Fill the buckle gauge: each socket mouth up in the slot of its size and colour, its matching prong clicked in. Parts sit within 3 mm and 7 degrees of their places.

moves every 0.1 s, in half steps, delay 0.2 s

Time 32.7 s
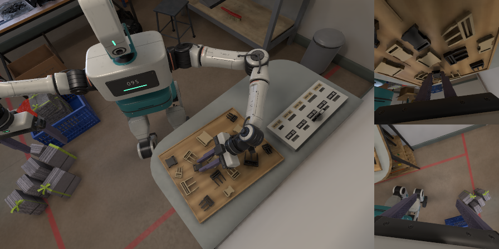C560 R353653323500600500403500477128e300620365 L491700313432572486520500402027e552643396

hold
hold
L503492512497504497500
L511484526497506492500
L529480538495508485500
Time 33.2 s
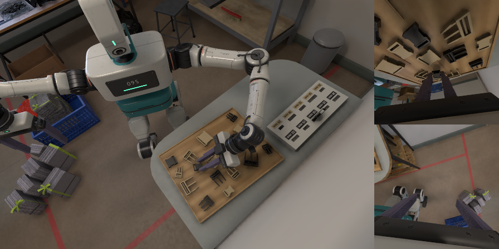C560 R353653323500600500403500477128e300620365 L491698313432572486520500402027e552642396

L550482547493510480500
L569482553493514475500
L582484557492516473500
L591486556491516470500
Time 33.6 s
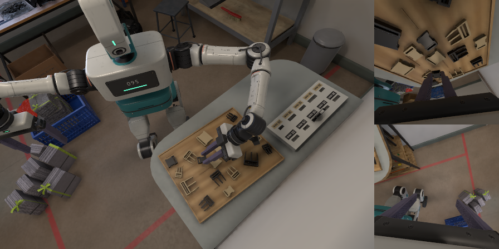C560 R353653323500600500403500477128e300620365 L498695321439578487514494401027e555640404

L594488555491516470500e508500553
L595488553493518471500e505498554
L596490551491518470500
L598492550491516470500
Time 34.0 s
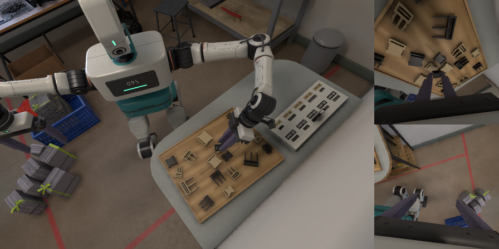C560 R353653323500600500403500477128e300620365 L517691333455588486501485401027e557640416

L598494550492516468500
L599494548492516468500
L599494548491516470500
L600494547491516470500
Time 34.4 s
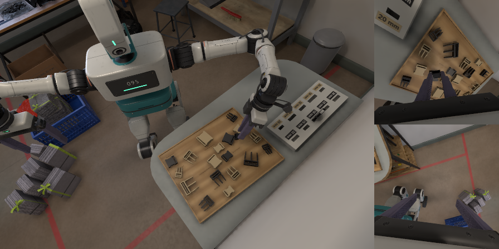C560 R353653323500600500403500477128e300620365 L538689344474595484484479403027e558643428

L602494545492516468500
L601496545492516468500
L601496545491516470500
L601498545491516470500
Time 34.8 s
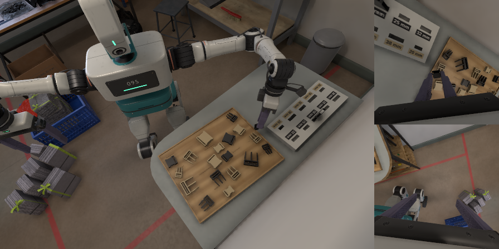C560 R353653323500600500403500477128e300620365 L560688354493597478468477408027e557649439

L601500543491516470500e485538539
L602500541491516470500
L600498540489516469500
L600500540491514470500
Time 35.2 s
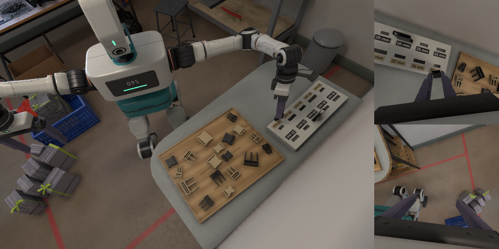C560 R353653323500600500403500477128e300620365 L582688364511595471452480415027e555656448

L601502538491514470500e483530530
L602504537489514469500e482532527
L601504534489516469500e484526523
L602508530491516470500e485520520
